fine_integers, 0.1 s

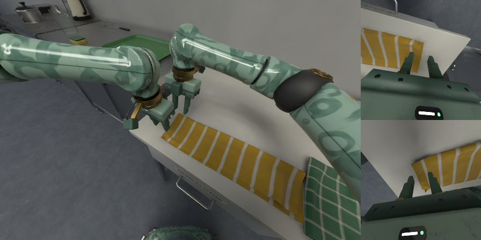R 556 -1 870, -14 6 -99, -55 -83 2, 36. L 478 65 869, 11 -10 -99, 56 83 -2, 36. Base. Head 0 50. Camera 226 0 1193, 64 0 -77, 0 -100 0
55584,-138,86972,-29801,8964,2396,3637,47768,6458,86939,8805,28760,-980,3634,0,0,0,-10,8725

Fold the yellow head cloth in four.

55972,1146,86446,-29986,8229,2631,3637,47579,6050,86463,8061,28943,-1223,3634,9,-6,1,-10,8725
